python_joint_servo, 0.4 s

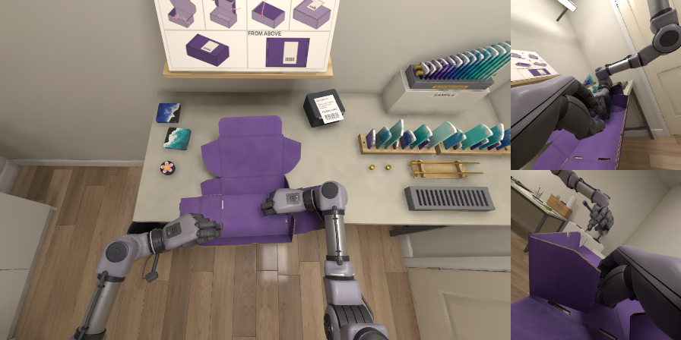R joints 1 -3 94 63 -95 -87, 370 -50 870, -2 47 -88, -4 88 47, 8, tips 16 37 123, 22 61 125, 5 61 125, -11 40 66, -27 38 59. L joints -26 25 121 97 -61 -66, 285 120 957, 6 -68 -73, -41 65 -64, 13, tips 15 -33 124, 22 -61 125, 5 -61 125, -11 -40 66, -27 -38 60. Torso joints 574. Base. Head 0 69. Camera 216 0 1661, 36 0 -93, 0 -100 0
right.servo_j([0.021, -0.045, 1.634, 1.097, -1.650, -1.510])
right.gripper.move(0.008)
right.move_thumb(0.016, 0.037, 0.123)
right.move_index(0.022, 0.061, 0.125)
right.move_middle(0.005, 0.061, 0.125)
right.move_ring(-0.011, 0.040, 0.066)
right.move_little(-0.027, 0.038, 0.059)
left.servo_j([-0.448, 0.429, 2.114, 1.696, -1.072, -1.154])
left.gripper.move(0.013)
left.move_thumb(0.015, -0.033, 0.124)
left.move_index(0.022, -0.061, 0.125)
left.move_middle(0.005, -0.061, 0.125)
left.move_ring(-0.011, -0.040, 0.066)
left.move_little(-0.027, -0.038, 0.060)
torso.move(0.574)
base.move(0.000, 0.000, 0.000)
head.move(-0.001, 1.201)

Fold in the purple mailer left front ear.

right.servo_j([0.020, -0.045, 1.604, 1.090, -1.635, -1.538])
right.gripper.move(0.047)
right.move_thumb(0.007, -0.001, 0.125)
right.move_little(-0.027, 0.038, 0.060)
left.servo_j([-0.650, 0.593, 1.975, 2.226, -0.876, -1.459])
left.move_thumb(0.015, -0.032, 0.124)
left.move_little(-0.027, -0.038, 0.059)
torso.move(0.573)
